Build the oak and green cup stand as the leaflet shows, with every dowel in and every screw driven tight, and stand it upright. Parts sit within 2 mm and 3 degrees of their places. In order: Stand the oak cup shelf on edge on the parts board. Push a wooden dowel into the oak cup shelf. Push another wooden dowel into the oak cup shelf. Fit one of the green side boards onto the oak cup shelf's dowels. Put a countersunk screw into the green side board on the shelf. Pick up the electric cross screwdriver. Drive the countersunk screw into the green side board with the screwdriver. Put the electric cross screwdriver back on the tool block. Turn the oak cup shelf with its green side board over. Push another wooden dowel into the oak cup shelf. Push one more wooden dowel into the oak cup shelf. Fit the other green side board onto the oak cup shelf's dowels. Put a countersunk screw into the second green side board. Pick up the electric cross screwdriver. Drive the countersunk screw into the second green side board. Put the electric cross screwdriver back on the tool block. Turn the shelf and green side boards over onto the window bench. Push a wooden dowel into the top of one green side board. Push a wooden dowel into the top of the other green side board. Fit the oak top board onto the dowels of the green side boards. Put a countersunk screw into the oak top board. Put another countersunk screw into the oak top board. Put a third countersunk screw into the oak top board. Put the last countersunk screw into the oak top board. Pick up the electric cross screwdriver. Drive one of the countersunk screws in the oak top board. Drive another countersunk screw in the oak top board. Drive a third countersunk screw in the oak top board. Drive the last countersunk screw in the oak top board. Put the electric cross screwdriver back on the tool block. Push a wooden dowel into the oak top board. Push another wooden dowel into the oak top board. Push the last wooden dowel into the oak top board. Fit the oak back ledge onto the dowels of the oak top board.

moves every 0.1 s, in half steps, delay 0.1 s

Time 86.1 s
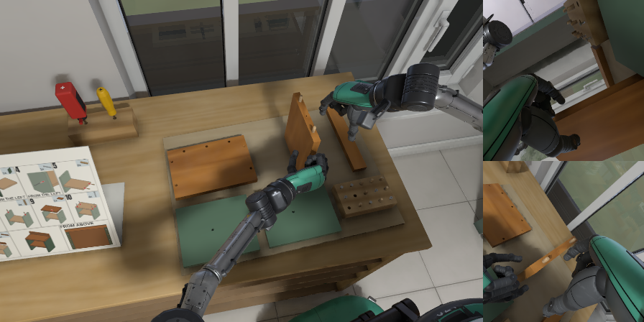C560 R558653363499600501439499579049t515503626i515591626m506544574r490540566l479539559e650644341 L546683358519520596402500519034t515487625i515419626m506457575r490460566l478461560e478635249

R541576453499524497500t500500499 L477516466482488481500t500510500i500490500
R526584453499524497500i500501500 L479526474477474477500
R514592454498522499500t499500500i500499500m500500499 L480526480473466475500
R504594454498520499500t500502500m501500500 L480524480473464475500
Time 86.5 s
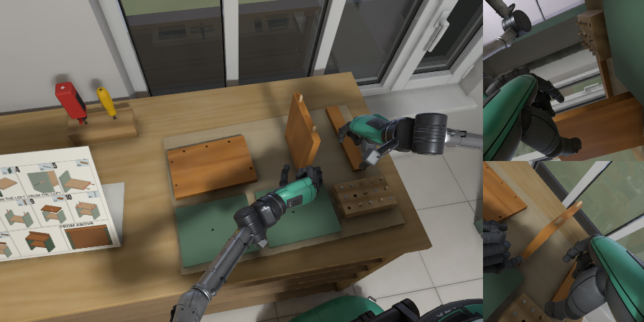C560 R567668353500600501454499589046t515504624i515588626m506544574r490540566l479539559e658652339 L541686350516530594402514512043t515493625i515413626m506457575r490460566l478461560e475636241

R499586458498518499500t500502500i500499500m500500499e494534491 L482518481475468479500
R497576465500516500500r500500499l500500499 L482516483479472481500
R498566470501512498500i500501500m499500500r500500501l500499500 L487512487482476483500
R499550476501510498500t500501500i500499500r499500500 L498510489486484488500
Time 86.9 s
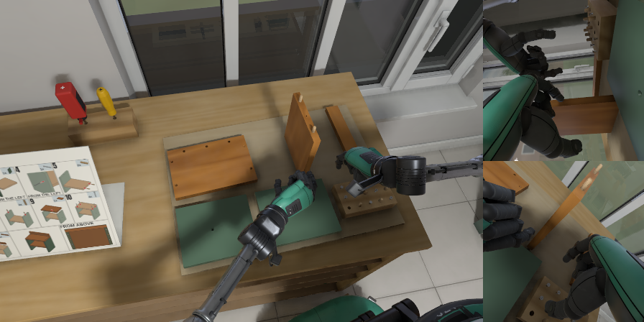C560 R567686344499600500467500594044t515506624i515588626m506544574r490540566l479539559e658660337 L537690347500545589406530485045t515494625i515413626m506457575r490460566l478461560e474646231

R499536483500508500500i500499500m500500499r500500499 L497506491491490492500e516566465
R500528486500506500500l500500499 L493504493493490493500e518558469
R499526487500504500500m501500501r500500501l500500501 L490504493493490493500e518550473
R499528487500504500500r500500501l500500501 L489504495493488493500
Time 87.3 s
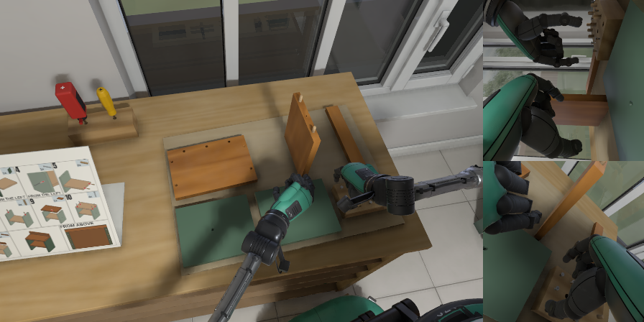C560 R567695340500600500473500596043t515507624i515587626m506544573r490540565l479539559e657664335 L535692345495553585410535473045t515494625i515413626m506457575r490460566l478461560e477659224

R499530487498506499500 L492504495493490493500
R499526487500506500500 L493504496493488493500
R499516490 L488508492485478486500
L483514486477468480500
